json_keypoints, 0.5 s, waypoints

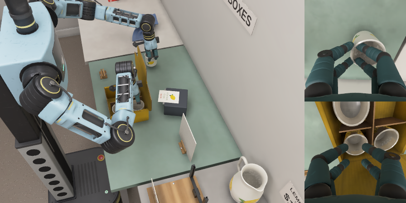R 381 -5 123, 15 8 -99, 10 99 10, 25, tips 18 -21 130, 19 21 131, -19 21 130, -19 -20 131. L 542 291 90, 9 -3 -100, 0 100 -3, 2, tips 18 8 131, 19 -10 131, -19 -10 131, -19 8 131. Base. Camera 256 -814 1107, 16 61 -78, 97 -25 0
{"right": {"points": [363.6, -14.6, 241.7, 379.1, -26.8, 121.2, 383.7, 17.7, 125.7], "thumb": [18.3, -20.5, 130.4], "index": [18.6, 20.6, 130.9], "middle": [-18.6, 20.9, 130.5], "ring": [-18.6, -20.2, 130.6]}, "left": {"points": [531.5, 294.7, 209.7, 542.2, 302.0, 89.9, 542.2, 279.9, 90.5], "thumb": [18.0, 8.4, 130.7], "index": [18.6, -10.0, 131.2], "middle": [-18.6, -10.1, 130.6], "ring": [-18.6, 7.6, 130.6]}, "base": [0.0, 0.0, 0.000]}

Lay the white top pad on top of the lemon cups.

{"right": {"points": [343.4, -155.8, 274.1, 357.6, -173.0, 154.0, 386.4, -138.9, 161.0], "thumb": [18.2, -21.1, 130.4], "middle": [-18.6, 21.9, 130.4], "ring": [-18.6, -21.1, 130.6]}, "left": {"points": [531.0, 293.0, 212.1, 541.6, 299.4, 92.3, 541.5, 279.4, 92.9], "thumb": [19.0, -7.6, 122.7], "index": [18.6, 15.0, 117.2], "middle": [-18.6, 11.9, 118.6], "ring": [-18.6, -13.4, 118.6]}, "base": [0.0, -0.1, 0.000]}
